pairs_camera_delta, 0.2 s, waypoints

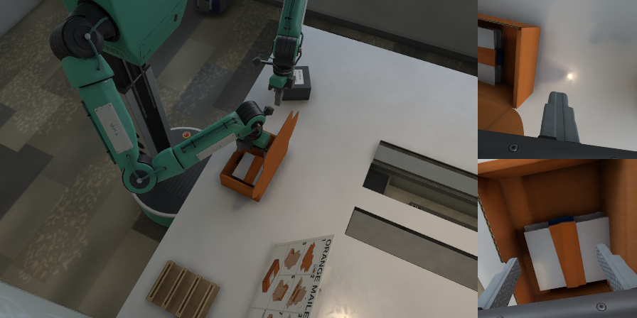R 50 -21 1318, 7 52 85, 88 38 -30, 90. L 140 -205 1358, -5 72 69, 47 -60 65, 0. Base. Camera 1218, -3 -51 -86

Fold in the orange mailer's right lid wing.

R: position x=-1 y=-10 z=-18 rotation rx=-0.4 ry=+0.7 rz=-0.4 | L: position x=+0 y=+0 z=+0 rotation rx=+0.0 ry=+0.4 rz=-0.4 grip=+1 | base forward=+0 left=+0 turn_left=+0.0
